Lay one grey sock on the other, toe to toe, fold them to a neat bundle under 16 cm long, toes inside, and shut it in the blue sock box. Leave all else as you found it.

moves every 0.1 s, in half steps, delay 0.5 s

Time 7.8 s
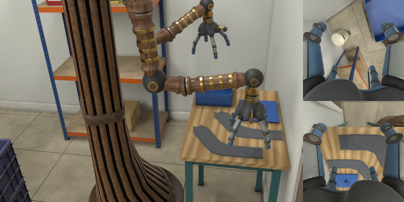C530 R594738568500600500447500585196t500390679i609500679m500609679r391500679e490673585 L578706747512598513510512401195t500610679i610500679m500390679r390500679e476671702

L450526437491506510500
L453522444491506509500
L457518453492504508500
L465516465494504507500e481500502
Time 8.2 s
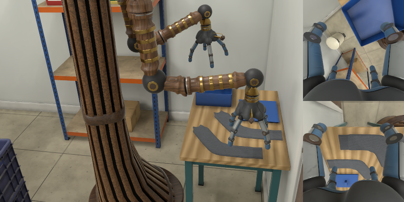C530 R594738568500600500447500585196t500390679i609500679m500609679r391500679e491673585 L570713728509599508503508400195t500610679i610500679m500390679r390500679e463673708

L474510476
L484506488497502503500
L492502492
hold
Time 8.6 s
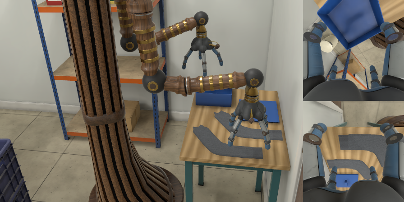C530 R594738568500600500447500585196t500390679i609500679m500609679r391500679e491673585 L560718715504600503498503400195t500610679i610500679m500390679r390500679e456673712

hold
hold
hold
hold
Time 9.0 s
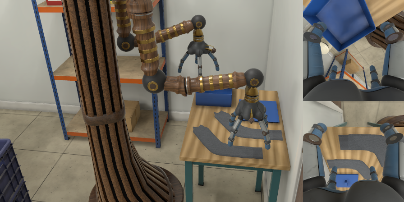C530 R594738568500600500447500585196t500390679i609500679m500609679r391500679e491672585 L554721709500600501496501400195t500610679i610500679m500390679r390500679e452673713

L496498502
hold
L496498502
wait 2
R500500500t500502500i499500500m500499500r501500500 L496502480500502500500t500498500i498500500m500502500r502500500
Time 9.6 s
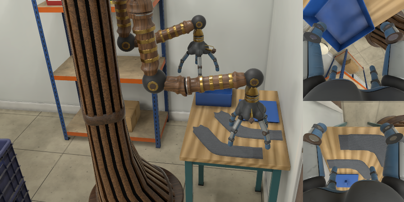C530 R594738568500600500447500585196t500390679i609500679m500609679r391500679e491672585 L554721709500600500496500400195t500610679i610500679m500390679r390500679e453673713

R502502499t500507500i493500500m500493500r507500500 L494506457500504500500t500493500i493500500m500507500r507500500
R502506499t500512500i488500500m500488500r512500500 L493508435500508500500t500488500i488500500m500512500r512500500
R504508498t500511500i489500500m500489500r511500500 L492512418500510500500t500489500i488500500m500512500r512500500
R505510498t500508500i489500500m500489500r511500500 L490514404499512498500t500492500i489500500m500511500r511500500
R506510499500500500500t500505500i489500500m500489500r511500500 L489514397499512498500t500495500i489500500m500511500r511500500
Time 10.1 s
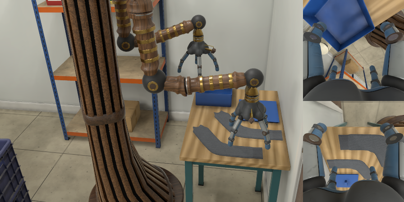C530 R594738568500600500447500585196t500390679i609500679m500609679r391500679e491672585 L554721709500600500496500400195t500610679i610500679m500390679r390500679e452673713

R504508500t500504500i489500500m500489500r511500500 L489514396500512500500t500495500i489500500m500511500r511500500
R504508500t500506500i489500500m500489500r511500500 L489516397498512501500t500494500i489500500m500511500r511500500
R506510499500500500500t500507500i489500500m500489500r511500500 L489516397497512499500t500493500i489500500m500511500r511500500
R506510499t500508500i489500500m500489500r511500500 L489516397497512499500t500492500i489500500m500511500r511500500
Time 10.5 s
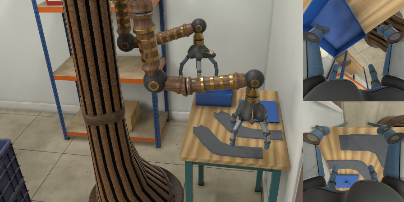C530 R595740567500600500447500585175t500403679i597500679m500597679r403500679e492672586 L553723693500600500489500401174t500597679i597500679m500403679r403500679e452673712

R505510498t500508500i489500500m500489500r511500500 L490518399497512499500t500491500i488500500m500512500r512500500
R505510498t500509500i489500500m500489500r511500500 L490524399498512501500t500491500i488500500m500512500r512500500
R506512499t500509500i489500500m500489500r511500500 L489532402498512501500t500491500i488500500m500512500r512500500
R509512500t500509500i488500500m500488500r512500500 L490540404497512499500t500491500i488500500m500512500r512500500
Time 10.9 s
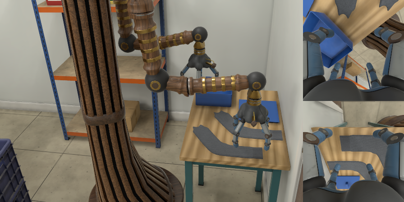C530 R596742567500600500447500585155t500410679i584500679m500584679r416500679e495672587 L551727670500600501480501402154t500590679i584500679m500416679r416500679e456673708

R509512500t500509500i488500500m500488500r512500500 L491548410499512498500t500491500i488500500m500512500r512500500
R508512499t500510500i488500500m500488500r512500500 L490552415499512498500t500490500i488500500m500512500r512500500
R506512499t500511500i487500500m500487500r513500500 L491550421497510499500t500488500i488500500m500512500r512500500
R506512499t500512500i487500500m500487500r513500500 L492546429497508499500t500488500i487500500m500513500r513500500
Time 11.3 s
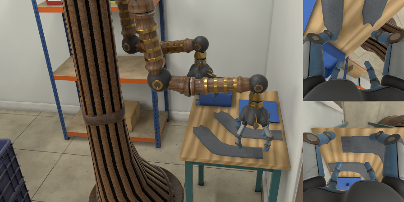C530 R598745567500600500447500585135t500419679i573500679m500573679r427500679e496672588 L550731650500600501473501404133t500581679i572500679m500428679r428500679e461673703

R506508499t500512500i487500500m500487500r513500500 L493536446497506499500t500488500i487500500m500513500r513500500
R503504501t500513500i487500500m500487500r513500500 L494524463497506499500t500487500i487500500m500513500r513500500
Rt500513500i487500500m500487500r513500500 L497510484t500487500i487500500m500513500r513500500
Rt500513499i488500499m500488499r512500499 L497502497497500499500t500487500i493500500m500507500r507500500
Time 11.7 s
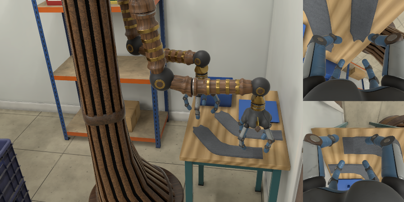C530 R600748566500600500447500585110t500430679i559500679m500559679r441500679e499672589 L548742629500600501464501407108t500569679i558500679m500442679r442500679e468672695

Rt500513499i493500499m500493499r507500499 L497498503t500487500i494500500m500506500r506500500
R498498501t500513500i496500500m500496500r504500500 Lt500487500i496500500m500504500r504500500
Rt500502500i498500499m500498499r502500499 Lt500497499i493500498m500507498r507500498
Rt500504498i489500496m500489496r511500496 Lt500491496i483500493m500517493r517500493
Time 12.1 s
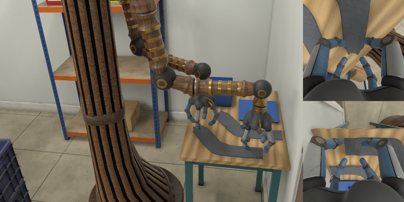C530 R602751566500600500447500585075t500447679i542500679m500542679r458500679e501671590 L547751616500600501458501409073t500552679i541500679m500459679r459500679e473670688

R498500501t500503500i499500500m500499500r501500500 L498502501t500498499i497500499m500503499r503500499
R499510503t500506499i494500498m500494498r506500498 L498512501t500490497i491500496m500509496r509500496
R499524503t500513495i486500493m500486493r514500493 L496524502t500503502i509500504m500491504r491500504
R499534503t500500501i504500501m500504501r496500501 L497534503t500501502i507500503m500493503r493500503
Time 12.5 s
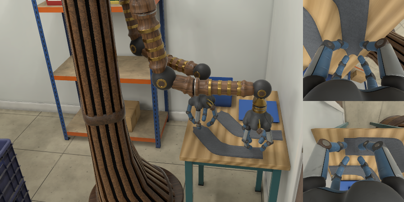C530 R602751566500600500447500585052t500462679i533500679m500533679r467500679e501671590 L547751616500600500459500409052t500538679i534500679m500466679r466500679e472670688

R499536503t500498502 L497538503
R499530503 L497532503
R496520502t500499501 L496522502
R496508502
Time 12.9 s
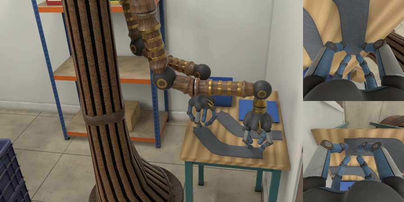C530 R602752566500600500447500585043t500466678i529500678m500529678r471500678e501671590 L547752616500600500459500409037t500531677i525500676m500475676r475500676e472670688

L498502501
R498498501
hold
hold
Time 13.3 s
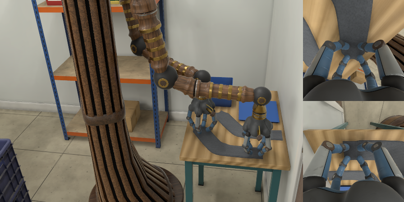C530 R603760566499600500447499585044t500468679i531500678m500531678r469500678e503671590 L547760616500600500459500409044t500532679i532500679m500468679r468500679e473670687

R498500501 L498502501
R498502501 Li501500500
L496502502
Rm500500501r500500501
